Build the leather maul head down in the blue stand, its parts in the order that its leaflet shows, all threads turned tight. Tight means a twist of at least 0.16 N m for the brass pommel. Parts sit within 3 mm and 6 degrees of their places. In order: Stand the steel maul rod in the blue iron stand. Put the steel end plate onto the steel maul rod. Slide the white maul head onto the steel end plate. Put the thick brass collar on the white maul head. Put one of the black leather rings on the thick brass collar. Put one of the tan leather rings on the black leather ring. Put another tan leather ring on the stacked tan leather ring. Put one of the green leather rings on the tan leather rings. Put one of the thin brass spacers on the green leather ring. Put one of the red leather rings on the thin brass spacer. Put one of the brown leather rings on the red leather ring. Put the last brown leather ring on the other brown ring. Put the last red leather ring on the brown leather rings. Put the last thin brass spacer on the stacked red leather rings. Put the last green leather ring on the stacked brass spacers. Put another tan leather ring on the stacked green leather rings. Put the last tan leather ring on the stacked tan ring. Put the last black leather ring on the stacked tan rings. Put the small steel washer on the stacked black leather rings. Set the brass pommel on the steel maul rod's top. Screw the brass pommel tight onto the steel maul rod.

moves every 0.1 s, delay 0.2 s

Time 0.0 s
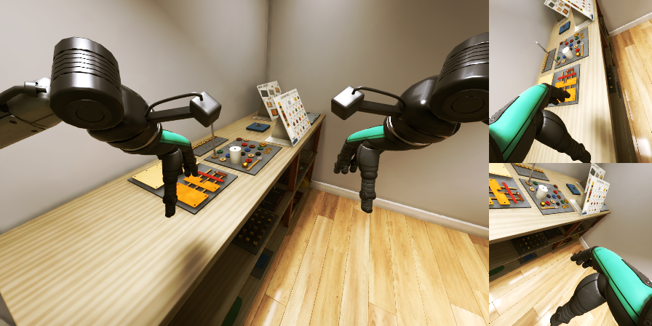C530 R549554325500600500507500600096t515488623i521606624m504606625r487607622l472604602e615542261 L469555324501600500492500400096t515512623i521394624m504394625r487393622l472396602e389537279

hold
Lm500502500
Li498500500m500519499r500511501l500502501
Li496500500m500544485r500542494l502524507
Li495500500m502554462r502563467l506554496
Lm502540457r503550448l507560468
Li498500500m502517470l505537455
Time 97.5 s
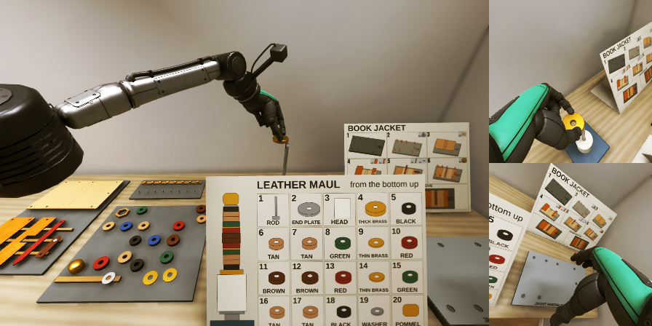C530 R609554299499600500533500595096t515488623i521606624m504606625r487607622l472604602e622534198 L524546374544588483463500407015t515474624i516434625m507455563r490457556l478458551e435520299

L505499498
L505499498
L505499498
L505500498
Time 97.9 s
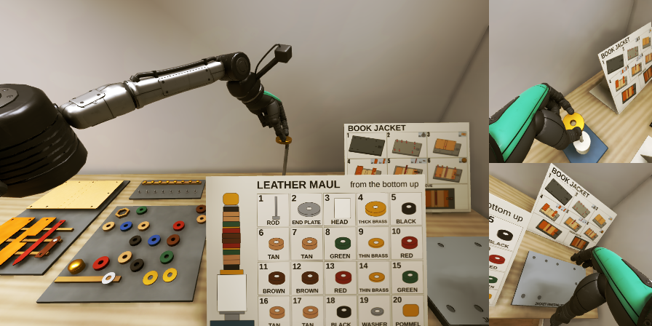C530 R609554299499600500533500595096t515488623i521606624m504606625r487607622l472604602e622534198 L526546373544588483463500407015t515474624i516434625m507455563r490457556l478458551e436520299

L504500499
L503500499
L502500499
L500502499
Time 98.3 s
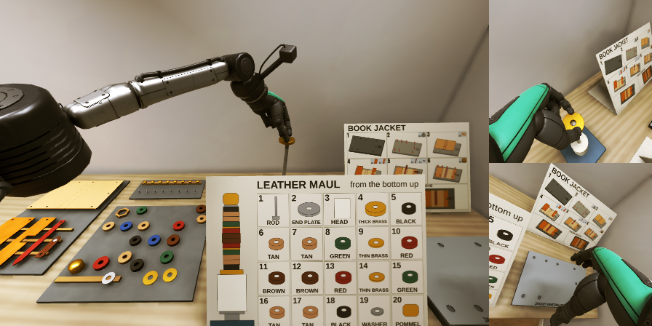C530 R609554299499600500532500595096t515488623i521606624m504606625r487607622l472604602e622534198 L528547372544588483463500407015t515474624i516434625m507455563r490457556l478458551e438520300

L500504500
L499505500
L500505500e499497499
L499505500e498499499
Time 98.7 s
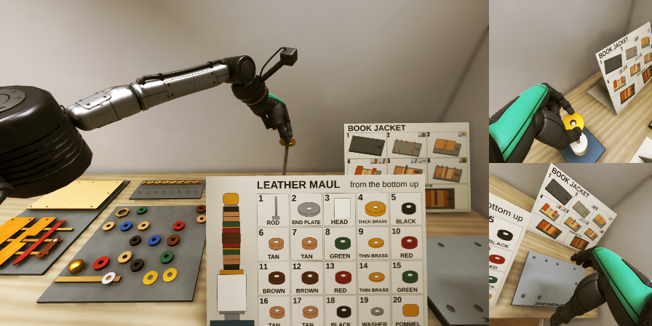C530 R609554299499600500532500595096t515488623i521606624m504606625r487607622l472604602e622534198 L529548372544588482463500407015t515474624i516434625m507455563r490457556l478458551e438521300

L500504499e499499500
L500504499e498503500
Le499502500
L499500500
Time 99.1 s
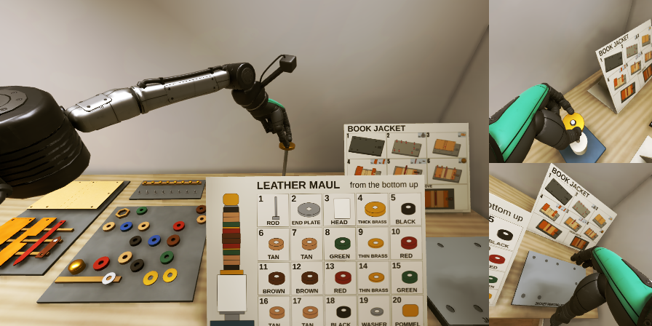C530 R609554299499600500532500595096t515488623i521606624m504606625r487607622l472604602e622534198 L529550372544588483463500407015t515474624i516434625m507455563r490457556l478458551e437521300

hold
hold
L500516500
L500533500
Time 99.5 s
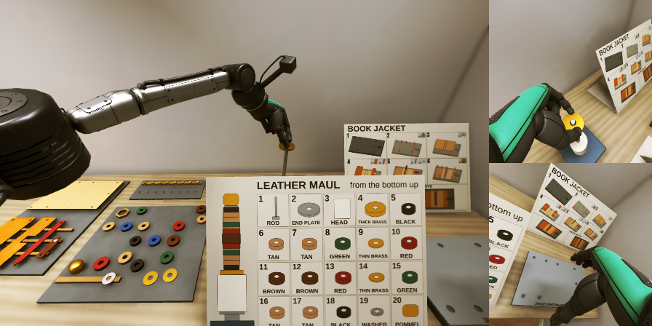C530 R609554299499600500533500595096t515488623i521606624m504606625r487607622l472604602e622534198 L529551372544588483463500407015t515474624i516434625m507455563r490457556l478458551e437521300

L500547500e493518503
L500549500e495517503
L499548499e496518503
L499543499e498517503
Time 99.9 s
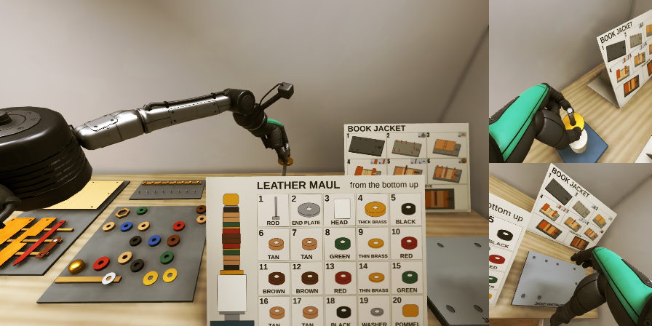C530 R609554299499600500533500595096t515488623i521606624m504606625r487607622l472604602e622534198 L529568373544588482463500407015t515474624i516434625m507455563r490457556l478458551e435528301

L500531499
L500522499
L500510499
hold
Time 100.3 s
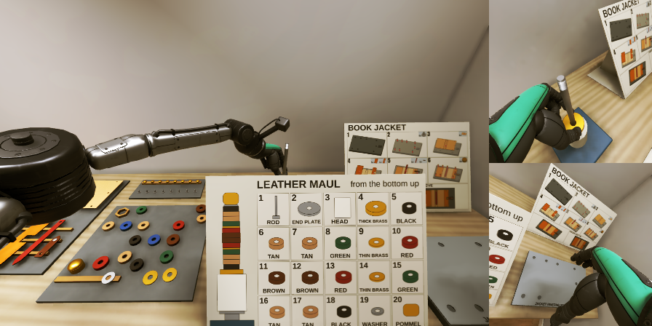C530 R609554299499600500532500595096t515488623i521606624m504606625r487607622l472604602e622534198 L529582372544588483463500407015t515474624i516434625m507455563r490457556l478458551e434534302

L500499500
hold
hold
Lt502480494i502519494
Lt501487496i501512496m500501502r500501502l500501501
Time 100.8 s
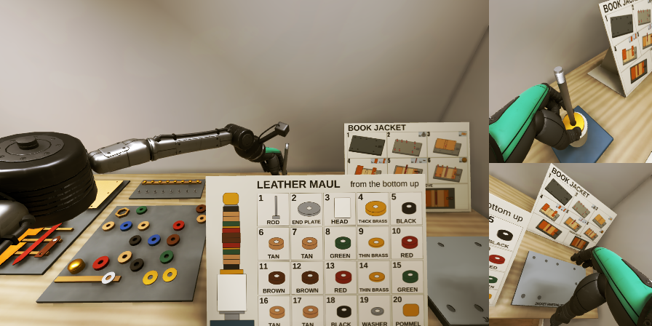C530 R609554299499600500532500595096t515488623i521606624m504606625r487607622l472604602e622534198 L529583372544588483463500407015t515474624i516434625m507455563r490457556l478458551e434534302

Lt500501500i500498500m500500506r500502506l501502506
Lt500511500i500488500m500501509r500502505l501502505
Lt500513500i500486500m500500505r500501507l500501503
Lr500501505l500500502
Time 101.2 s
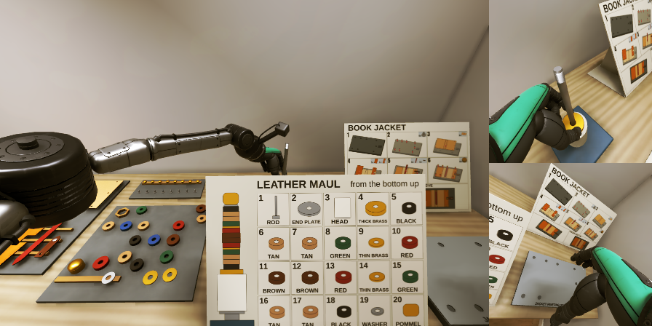C530 R609554299499600500532500595096t515488623i521606624m504606625r487607622l472604602e622534198 L529583372544588483463500407015t515474624i515433625m507456567r490459560l479460554e434534302

Lt500504500i500496500m500500503r500501503l500500502
Lr500500501
Ll500500502
Li500501500
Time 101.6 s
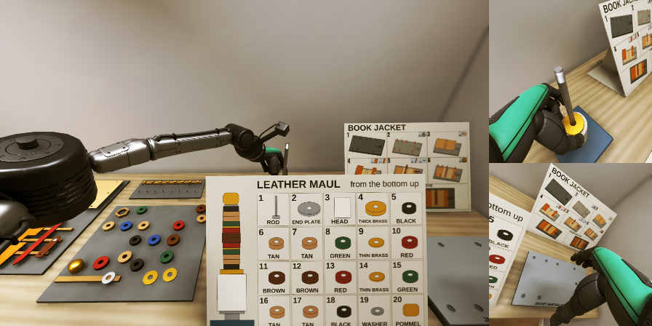C530 R609554299499600500532500595096t515488623i521606624m504606625r487607622l472604602e622534198 L529583372544588483463500407033t515486624i515420625m507456572r490460566l478461557e434534302

L498498500
L487493504
L474489508500501500500
L460491505501503501500
